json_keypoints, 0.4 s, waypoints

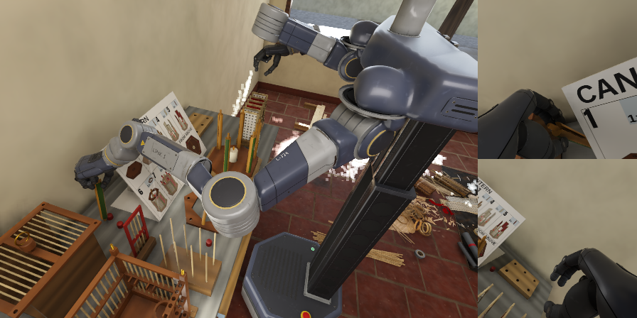R 409 -361 336, 36 7 -93, 91 19 36, 30, tips 15 24 124, 24 70 125, 6 69 125, -10 40 66, -21 39 60. L 695 339 190, 17 4 -98, -91 -38 -17, 13, tips 15 -33 124, 24 -63 125, 6 -58 125, -10 -43 56, -22 -42 51. Base. Camera 209 693 735, 18 -74 -65, -95 -31 9
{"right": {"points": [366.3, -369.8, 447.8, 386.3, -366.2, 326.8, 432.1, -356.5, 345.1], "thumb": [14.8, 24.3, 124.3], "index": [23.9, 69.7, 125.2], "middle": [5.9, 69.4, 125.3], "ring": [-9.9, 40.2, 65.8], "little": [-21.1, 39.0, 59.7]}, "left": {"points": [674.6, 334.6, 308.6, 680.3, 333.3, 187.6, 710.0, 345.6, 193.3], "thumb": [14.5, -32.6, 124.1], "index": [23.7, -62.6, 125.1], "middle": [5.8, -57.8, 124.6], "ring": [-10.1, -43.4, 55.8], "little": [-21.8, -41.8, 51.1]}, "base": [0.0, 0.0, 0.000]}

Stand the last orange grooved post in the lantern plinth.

{"right": {"points": [366.2, -369.8, 447.8, 386.2, -366.2, 326.9, 431.9, -356.5, 345.2], "thumb": [14.5, 24.1, 124.3], "index": [23.9, 70.4, 125.2], "middle": [5.8, 69.1, 125.1], "ring": [-9.9, 40.3, 65.3], "little": [-20.8, 38.9, 59.8]}, "left": {"points": [664.1, 333.4, 349.0, 674.5, 334.2, 229.0, 693.0, 341.3, 232.3], "thumb": [15.5, -43.2, 121.2], "index": [22.9, -57.8, 124.3], "middle": [5.6, -53.6, 123.2], "ring": [-10.3, -43.7, 55.5], "little": [-21.4, -41.8, 51.1]}, "base": [0.0, -0.1, 0.000]}
